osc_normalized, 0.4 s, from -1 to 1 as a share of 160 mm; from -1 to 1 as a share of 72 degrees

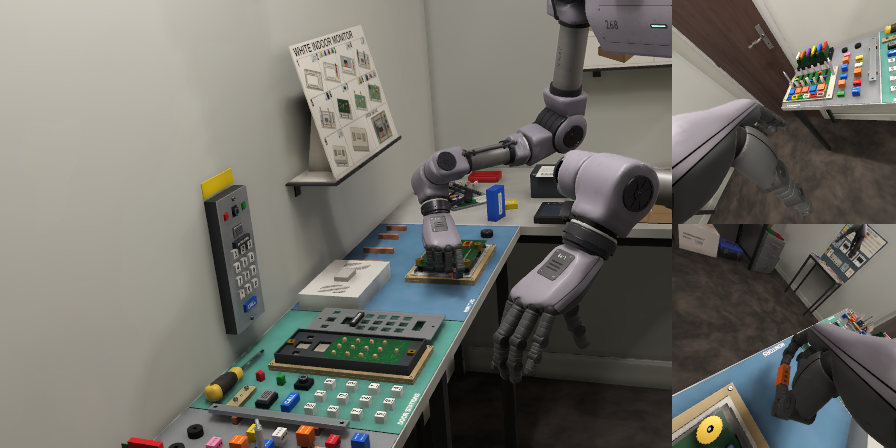R 354 -259 41, 0 0 -100, 31 95 0, 12, tips 15 26 108, 22 63 109, 5 43 67, -12 41 59, -27 37 54. L 593 425 223, 0 0 -100, -100 0 0, 96, tips 15 12 123, 26 -105 124, 5 -106 125, -16 -106 122, -40 -102 103. Base. Camera 1113 1197 706, -31 -90 -30, -93 36 -11

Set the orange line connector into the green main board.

[-0.356, -0.455, 0.105, -0.004, 0.001, -0.204, 1.00, 0.000, 0.000, 0.000, 0.000, 0.000, 0.000, 0.000, 0.007, -0.018, -0.001, 0.007, -0.013, -0.001, 0.007, -0.017, 0.000, 0.000, 0.000, 0.000, 0.000, 0.000, -1.00, 0.000, 0.000, 0.000, 0.000, 0.000, 0.000, 0.000, 0.000, 0.000, 0.000, 0.000, 0.000, 0.000, 0.000, 0.000, 0.000, 0.000, 0.000]
